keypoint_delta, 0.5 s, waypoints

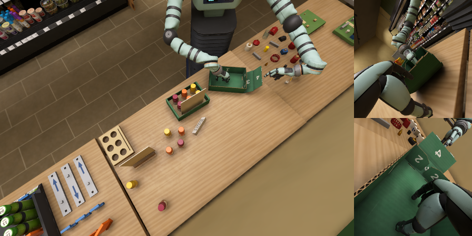R 244 941 578, 0 100 0, 97 0 -24, 35, tips 12 7 104, 13 72 105, 5 37 62. L 517 865 541, -35 94 3, 93 35 -9, 43, tips 13 -1 105, 13 -78 105, 5 -36 63. Base. Camera 956, -6 95 32, 100 6 0

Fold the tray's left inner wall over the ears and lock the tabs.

R500512500502500501493501503t502501500i501502500m500500500 L446525506460490505490489502t499492500i500510500m500500499 B500500500
